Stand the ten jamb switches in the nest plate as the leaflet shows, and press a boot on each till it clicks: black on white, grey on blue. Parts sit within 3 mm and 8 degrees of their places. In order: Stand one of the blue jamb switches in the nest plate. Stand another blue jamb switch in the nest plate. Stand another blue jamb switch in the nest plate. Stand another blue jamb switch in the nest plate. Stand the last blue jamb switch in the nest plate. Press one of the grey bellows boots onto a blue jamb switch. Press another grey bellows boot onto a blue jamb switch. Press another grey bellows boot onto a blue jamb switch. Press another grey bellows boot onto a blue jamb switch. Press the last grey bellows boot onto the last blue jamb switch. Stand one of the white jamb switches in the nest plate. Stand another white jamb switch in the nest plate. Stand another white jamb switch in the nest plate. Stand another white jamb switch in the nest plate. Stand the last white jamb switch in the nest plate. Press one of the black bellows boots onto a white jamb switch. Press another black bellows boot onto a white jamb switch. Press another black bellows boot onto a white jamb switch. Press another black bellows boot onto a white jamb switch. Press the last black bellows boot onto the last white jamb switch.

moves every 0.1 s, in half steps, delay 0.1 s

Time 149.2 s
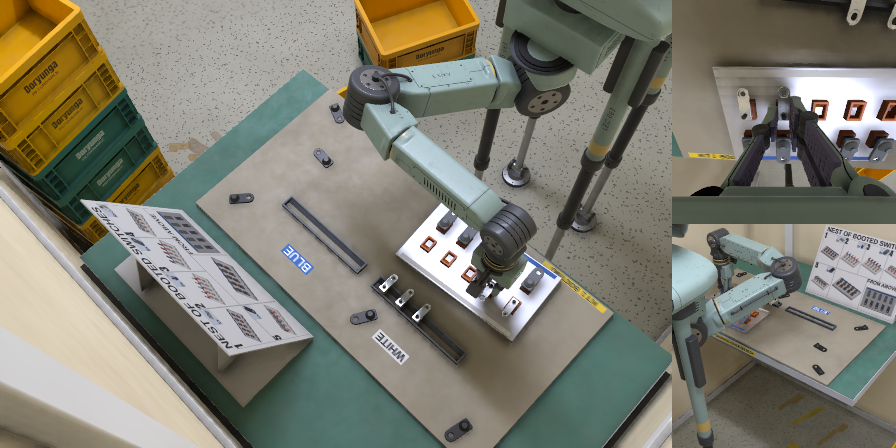C564 R547825372500600501425500566014e492768444

hold
hold
R498502499
R499498502
R500496504
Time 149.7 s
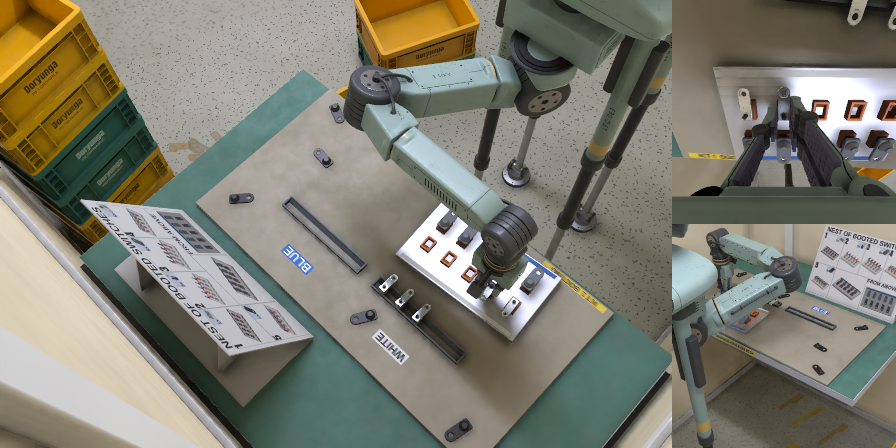C564 R547825372500600501424500566014e492768443

R501496505499502502500
hold
hold
hold
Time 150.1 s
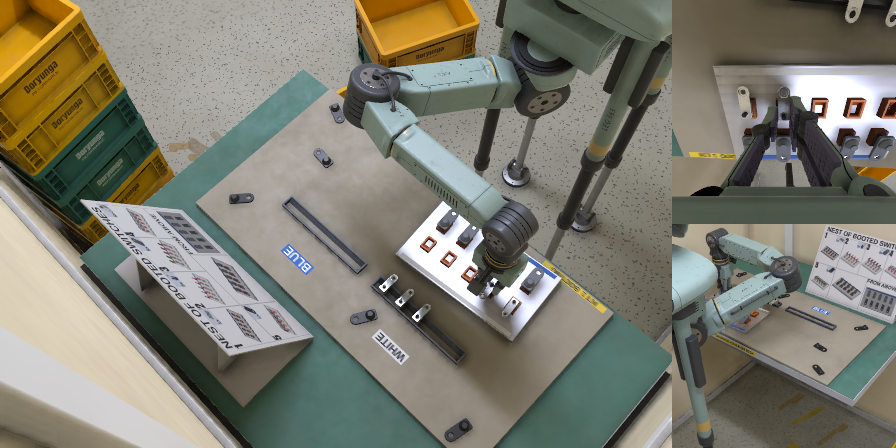C564 R547824373500600500425500566014e492767444

R501500503
hold
R501502503
R501504503
hold
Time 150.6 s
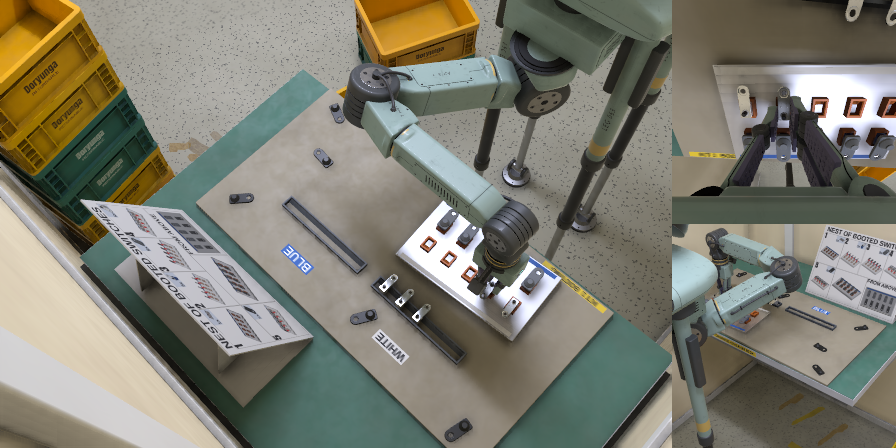C564 R547824373500600499425500566014e492767445

R500504500
R500504500
hold
hold
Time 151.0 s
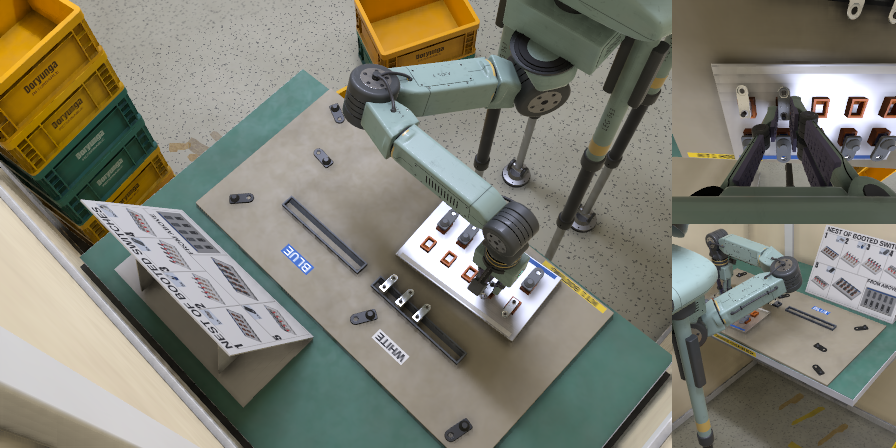C564 R547825373500600500425500566014e492767444

hold
R501500503
R504502505
hold
R501504503
R499506502
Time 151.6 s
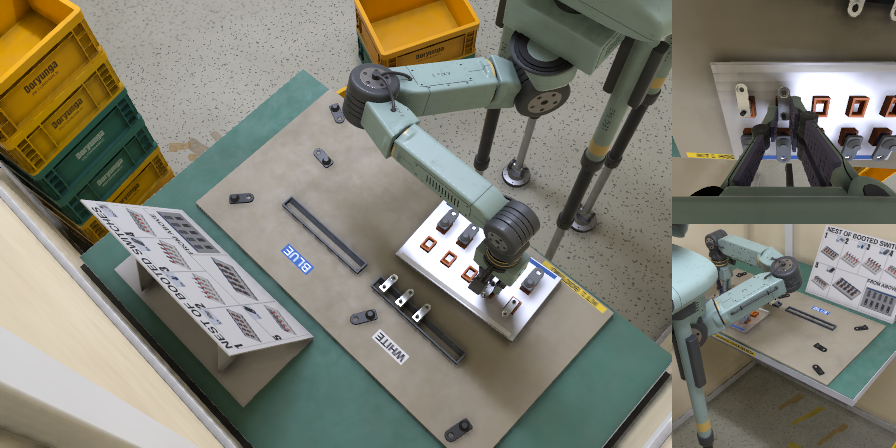C564 R548825374499600499425500566014e492767445

R499508502
R500508500
R502508501
hold
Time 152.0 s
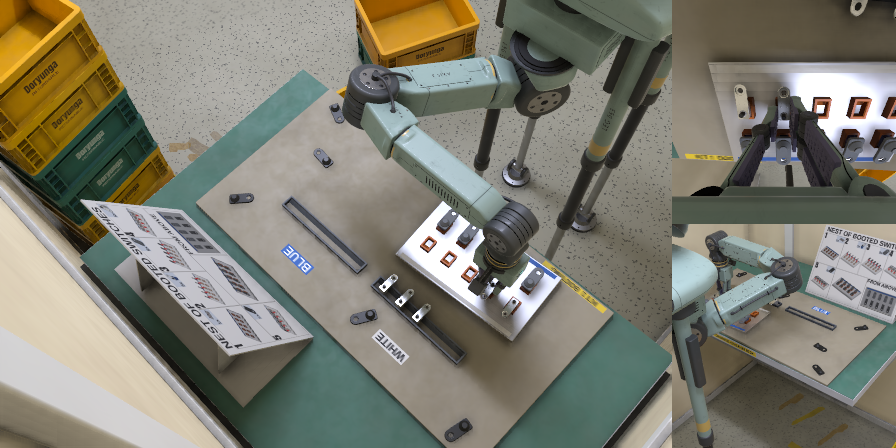C564 R548827374500600499425500566014e492768444

hold
R501504503501500498515
hold
hold
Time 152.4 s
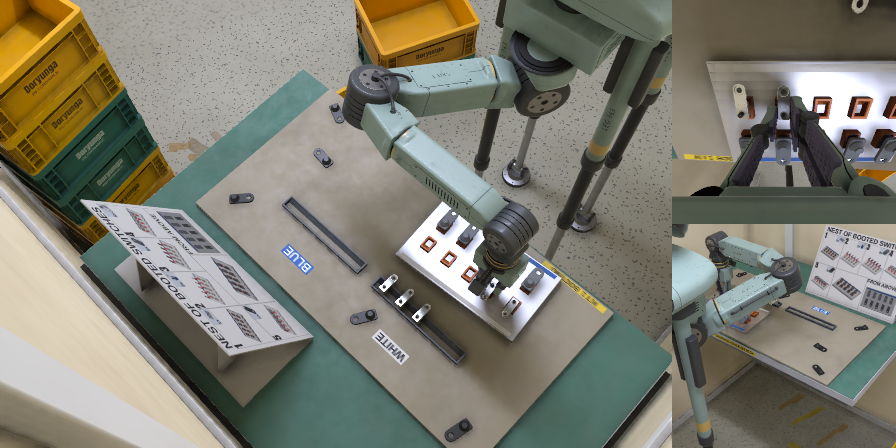C564 R548827374500600500425500566019e491768444

hold
hold
hold
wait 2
R500488500
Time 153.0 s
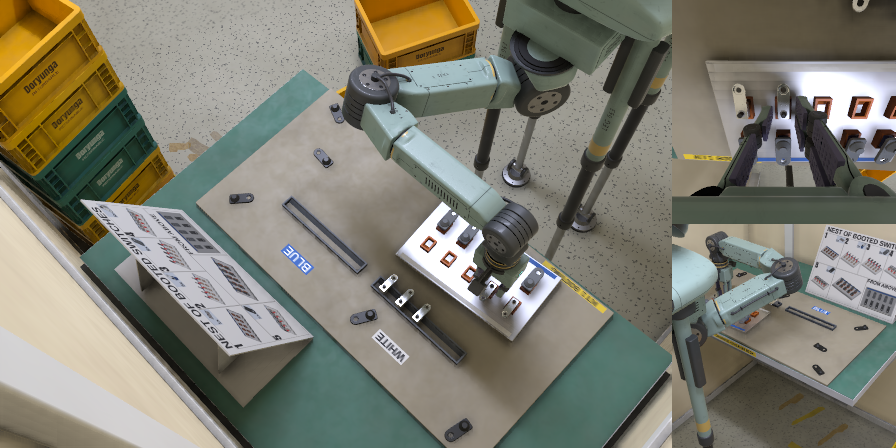C564 R548827374500600500425500566029e491768445

R498476499
R497462498
R489454496499500502500
R461466484498502503500
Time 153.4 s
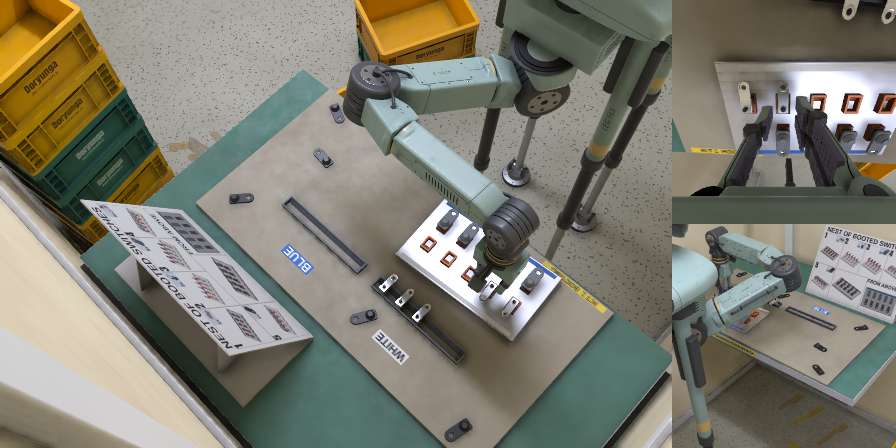C564 R547821374500600500425500566029e492766445

R434482475499504502500
R416494469497506501500
R410498468496506502500e490516517
R411500470497504505500e491516511
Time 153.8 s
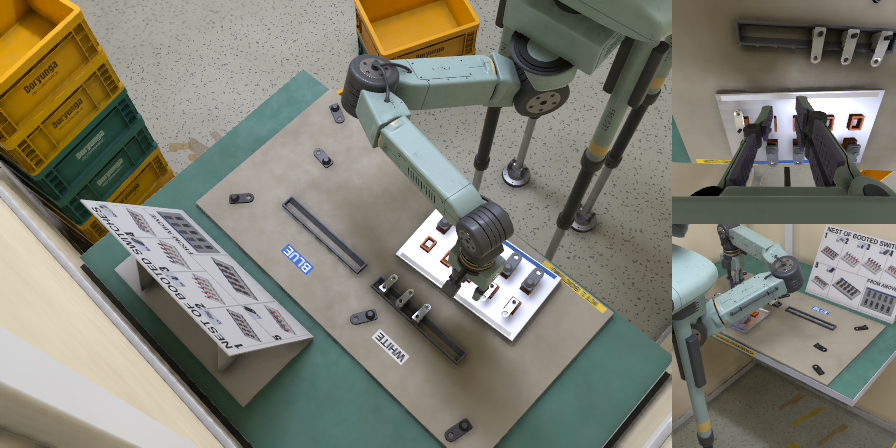C564 R533817368499600498427501569029e491765448

R414504472497504505500
R423516473495504504500
R434530475495504504500
R461546484498504503500
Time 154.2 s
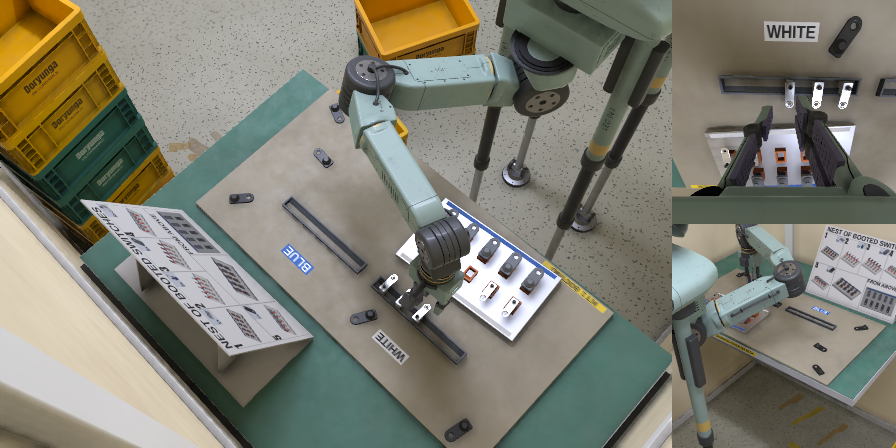C564 R515819362496600496429500571029e490769450

R485552491
R498544496
R498530499
R500516500
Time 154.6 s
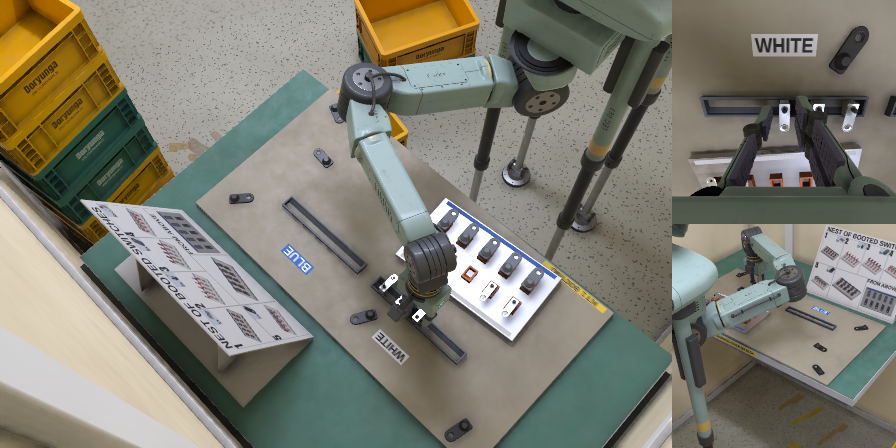C564 R511829360495600496430500572029e489773450

hold
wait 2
R500500500500500500479
hold
hold
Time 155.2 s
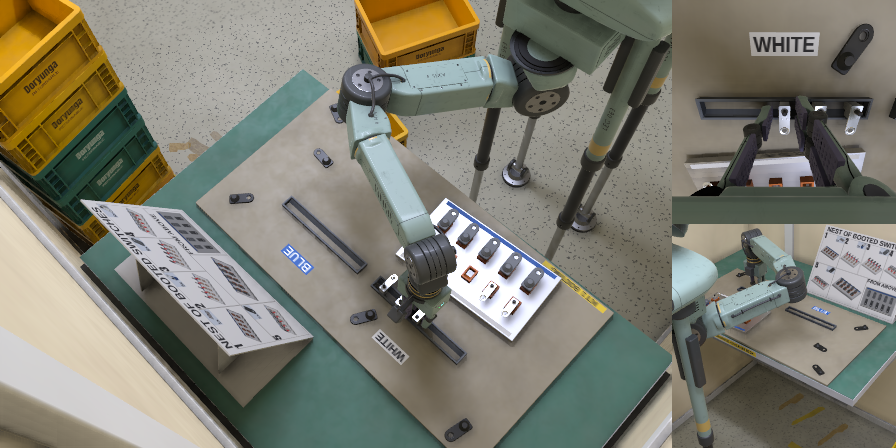C564 R511830360495600495430500572029e488774450

hold
hold
hold
hold
